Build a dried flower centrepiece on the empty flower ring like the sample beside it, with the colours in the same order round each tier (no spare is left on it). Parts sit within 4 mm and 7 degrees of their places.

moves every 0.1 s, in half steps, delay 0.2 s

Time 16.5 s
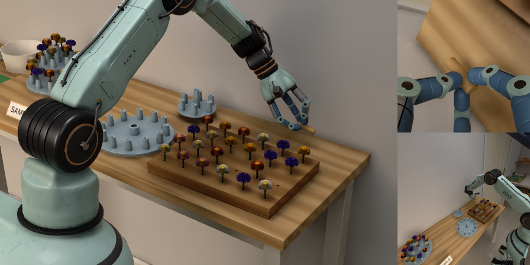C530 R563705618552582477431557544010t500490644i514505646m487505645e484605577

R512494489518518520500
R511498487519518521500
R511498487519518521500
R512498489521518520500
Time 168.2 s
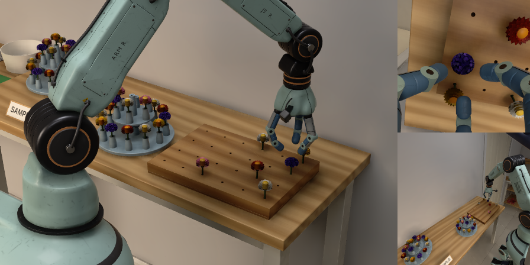C530 R552696575500600500438500578039t500472647i524514646m476514646e486584547

R502520499
R502528499
R500532500
R500532500
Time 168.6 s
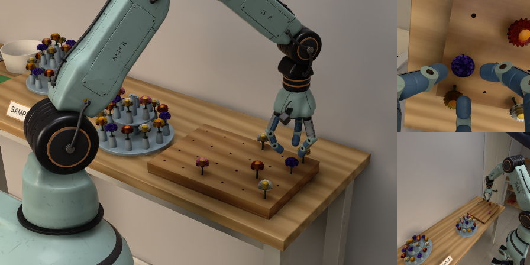C530 R552698575500600500438500578039t500472647i524514646m476514646e487585547

R500526500t500505500i497498500m504498500
R500518500
R500508500t500505500i497498500
Rt500505500i496498500m504498500
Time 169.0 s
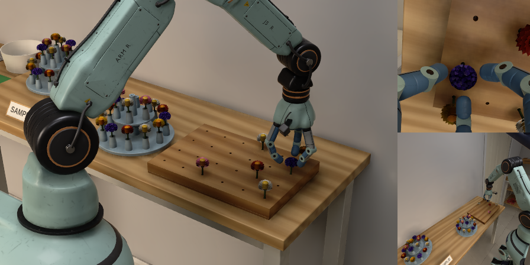C530 R552705575500600500438500578038t500473647i523514646m477513646e490587548

Rt500505500i497498500m504498500
Rt500502500i496498500m504498500
R500502500t500502498i497498498m503498498
Rt500504498i495497497m505497497
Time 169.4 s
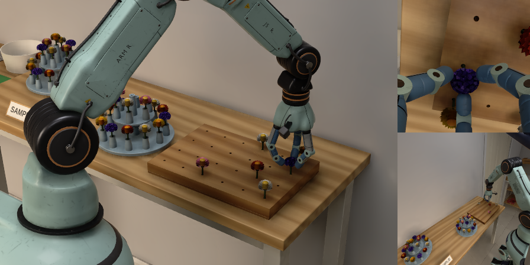C530 R552706575500600500438500578029t500479647i520512647m481511647e490588548

hold
hold
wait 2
R500486500
R498470501
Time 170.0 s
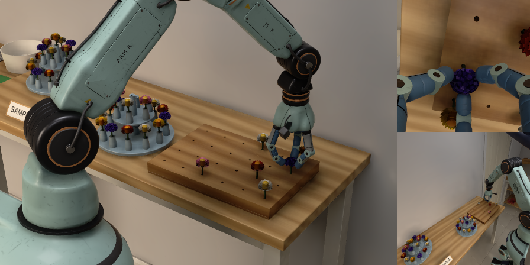C530 R552706575500600500438500578027t500479646i520511646m481511646e490588548

R491456505
R482450513
R459452530
R439460546501502502500
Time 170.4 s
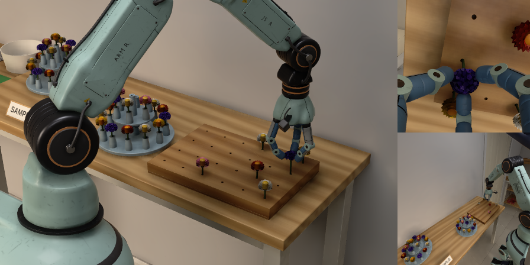C530 R552700575501600500438500578027t500479646i520511646m481511646e487585547

R426466556
R422470558498502501500
R421472559
R421472559501502502500
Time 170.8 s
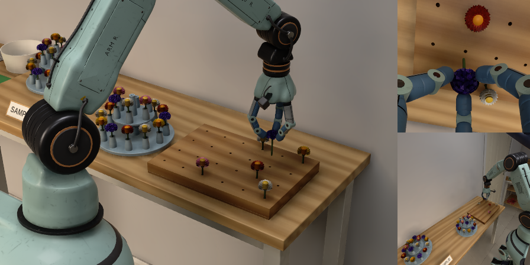C530 R540691584500600501438500579027t500479646i520511646m481511646e477579548

R421472559501504502500
R421472559
R421474559501502502500
R422472560
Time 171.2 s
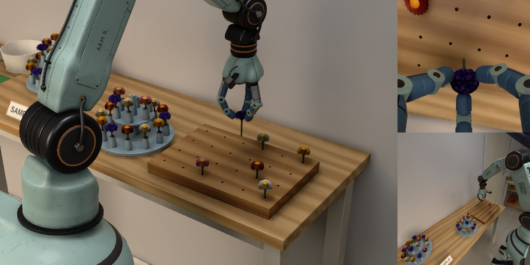C530 R522685596500600500440500580027t500479646i520511646m481511646e467574548

R422470560501502502500
R422472560
R422474558500502500500
R422472558500504500500
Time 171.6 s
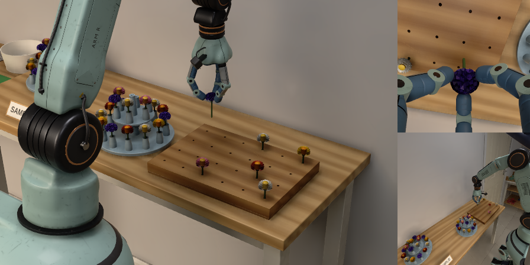C530 R504678609500600500441500581027t500479646i520511646m481511646e459572549

R421472559
R422474560501502502500
R423480559
R422488558501502502500
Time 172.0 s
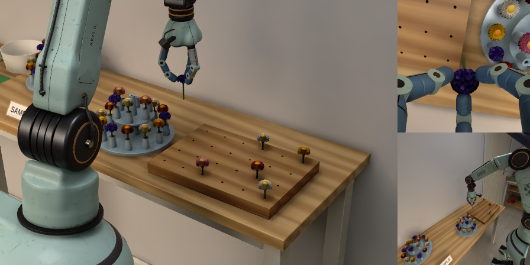C530 R487672621501600499443501582027t500479646i520511646m481511646e454571550

R428508555
R440526545501502502500
R465536527
R487536510
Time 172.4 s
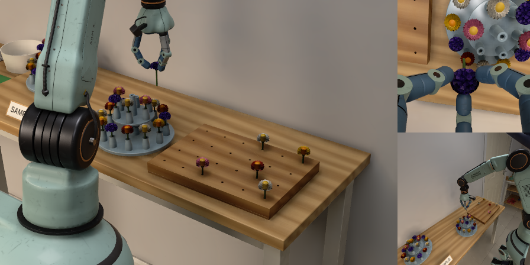C530 R470670633500600499444501583027t500479646i520511646m481511646e450573556

R498524501
hold
hold
hold
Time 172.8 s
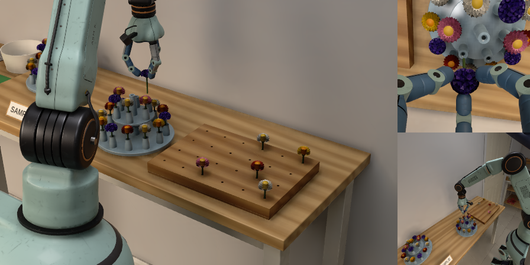C530 R465677637500600500445500583027t500479646i520512646m481511646e450575561

hold
hold
R500498500
hold
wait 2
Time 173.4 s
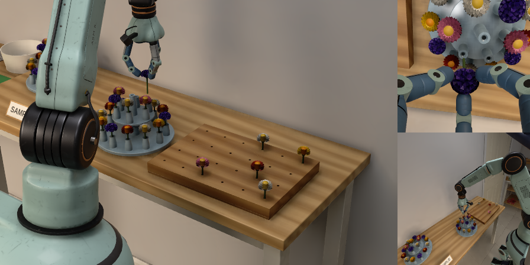C530 R465677637500600500445500583027t500479646i520512646m481511646e450575561

R500504496505500497500
R499510494511500496500
R499514494511500496500
R501518497
R500522500
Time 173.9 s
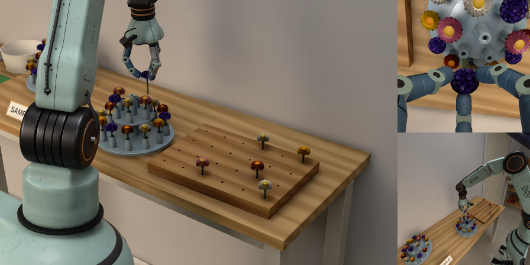C530 R465678636501600504445498583027t500479646i520512646m481511646e449574559

R500524500
R498526501
R499528503
R499528503
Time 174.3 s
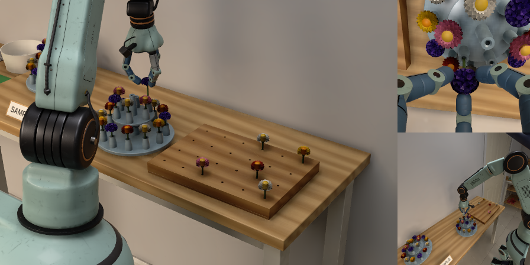C530 R465683636502600506445496583027t500479646i520512646m481511646e450574559

R499524503i497498499m503498499
R498516501t500501500i499499500m501499500
R500508500t500499500i501501500m499501500
Rt500497500i503502500m497502500
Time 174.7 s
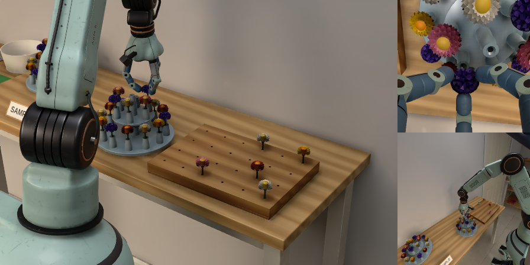C530 R465688636502600506445496583027t500479646i520512646m481511646e450576562

R500502500t500497500
hold
Rt500497500i500499500
Ri500499500m499500500
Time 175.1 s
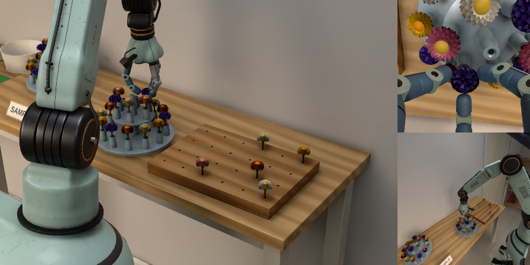C530 R465689636502600506445496583033t500477647i522513646m479512646e450576563

R500488500i500500501
R500470500t500498500i502501500m498501500
R512460493
R529458486498500501500i501501500
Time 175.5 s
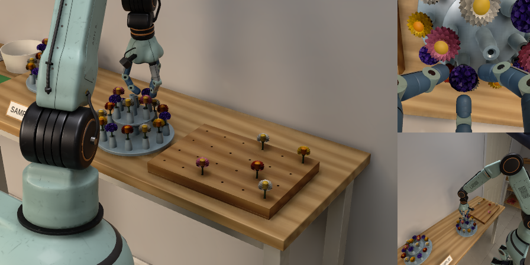C530 R465689636502600506445496583036t500474647i523513646m478513646e450576562

R554468474498502501500
R576486464498504501500
R588502457497506499500
R590510456497506499500
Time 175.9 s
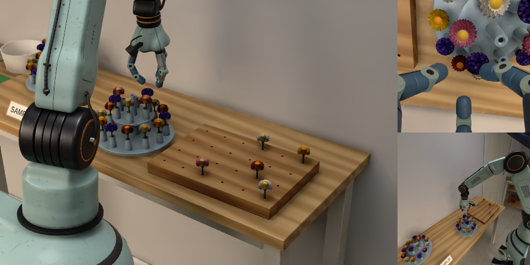C530 R473680632502600506445496584039t500472647i524514647m476514646e452573556

R591514458497506499500
R593514457498506501500
R593514457498506501500
R590512456497506499500
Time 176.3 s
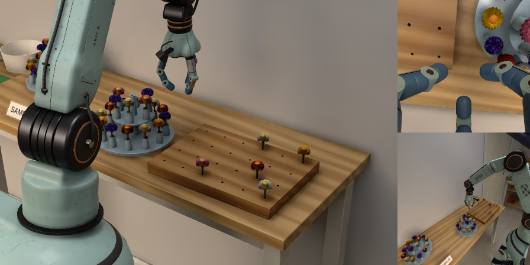C530 R491682625501600504449497586039t500472647i524514647m476514646e457574555

R588514457497506499500
R591512458497506499500
R591514458497506499500
R590516456497506499500
